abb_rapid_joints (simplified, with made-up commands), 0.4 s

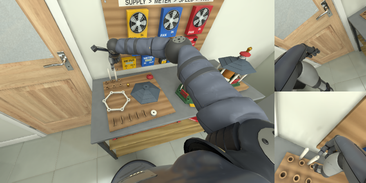R joints 95 20 -107 62 70 -55 70, 744 -120 165, 3 13 -99, 97 -25 0, 14, tips 15 26 124, 15 67 125, 6 43 74, -10 40 66, -22 39 60. L joints 91 87 -64 131 82 -83 44, 421 340 312, 0 0 -100, -100 0 0, 96, tips 15 12 123, 21 -106 124, 4 -106 125, -13 -107 122, -28 -104 102. Torso joints 708. Base. Camera 121 -32 596, 59 -27 -76, -41 -91 0
T_ROB_R: MoveAbsJ [94.9,19.5,-106.6,61.6,69.9,-54.9,70.4], v10, fine, tool0;
T_ROB_R: g_MoveTo 14.1;
T_ROB_R: Set_thumb [14.8,26.2,124.4];
T_ROB_R: Set_index [15.1,67.4,125.2];
T_ROB_R: Set_middle [5.9,43.2,73.9];
T_ROB_R: Set_ring [-9.5,40.3,65.6];
T_ROB_R: Set_little [-21.7,39.2,59.7];
T_ROB_L: MoveAbsJ [90.6,87.1,-64.1,131.0,81.7,-83.2,44.0], v10, fine, tool0;
T_ROB_L: g_MoveTo 96.0;
T_ROB_L: Set_thumb [15.1,12.0,123.1];
T_ROB_L: Set_index [21.1,-105.7,124.2];
T_ROB_L: Set_middle [4.0,-106.3,125.3];
T_ROB_L: Set_ring [-12.5,-106.8,121.6];
T_ROB_L: Set_little [-28.1,-104.4,102.2];
Set_torso [708.2];
Set_base [0.0,0.0,0.0];

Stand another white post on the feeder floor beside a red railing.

T_ROB_R: MoveAbsJ [90.8,7.7,-103.6,41.0,73.1,-54.0,62.1], v300, fine, tool0;
T_ROB_R: g_MoveTo 13.8;
T_ROB_R: Set_thumb [14.7,25.6,124.4];
T_ROB_R: Set_index [14.8,67.8,125.1];
T_ROB_R: Set_middle [5.8,43.5,74.1];
T_ROB_R: Set_ring [-9.6,40.2,65.2];
T_ROB_R: Set_little [-21.6,39.2,59.8];
T_ROB_L: MoveAbsJ [90.6,87.1,-64.1,131.1,81.8,-83.3,44.1], v10, fine, tool0;
Set_base [-0.2,0.0,0.0];
